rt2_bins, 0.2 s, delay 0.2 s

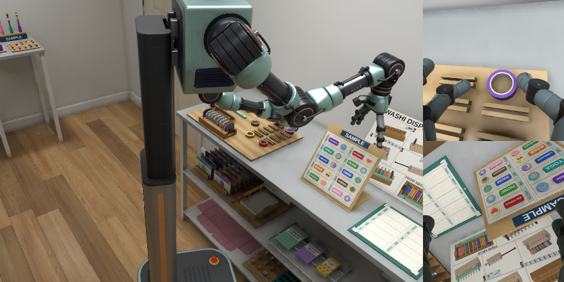R 595 -114 306, 0 0 -100, 0 100 0, 126, tips 0 -75 146, 12 74 147, -12 74 147. L 537 359 66, 58 55 -60, 53 -81 -24, 69, tips 0 34 146, 12 -71 147, -12 -33 147. Base. Camera -162 -1048 943, 19 82 -55, 98 -20 4

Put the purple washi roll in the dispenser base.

0 128 128 128 128 128 128 0 128 128 128 128 128 128 128 128 128 129 128 128 128 128 128 116 128 128 128 128 128 128 128 128 128 128 128 128
